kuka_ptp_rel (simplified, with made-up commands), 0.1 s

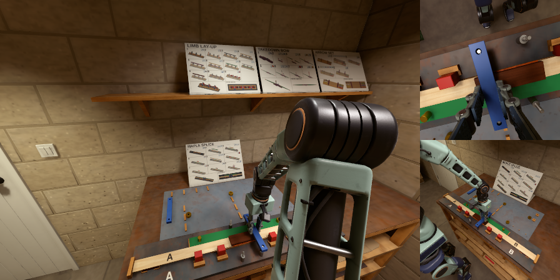R joints 39 19 14 124 -7 38 -21, 375 -176 88, 0 0 -100, 0 100 0, 25. Torso joints 418. Base. Camera 10 114 691, 90 -21 -39, -23 -97 0

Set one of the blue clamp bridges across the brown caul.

PTP_REL {A1 -0.18, A2 0.62, A3 -0.19, A4 0.22, A5 -0.27, A6 -0.85, A7 0.23}
GRIP(13.8)
